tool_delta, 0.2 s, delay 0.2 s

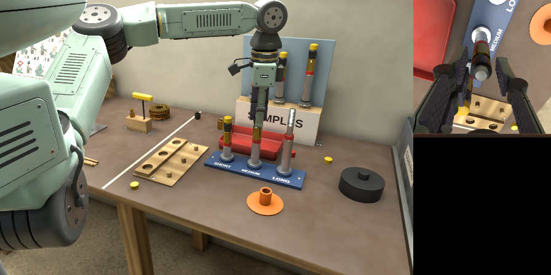R 135 309 701, -1 100 0, -10 0 -100, 32. Base. Camera 1236, 0 47 88, 100 1 0

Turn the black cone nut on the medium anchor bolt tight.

R500500501500500582468
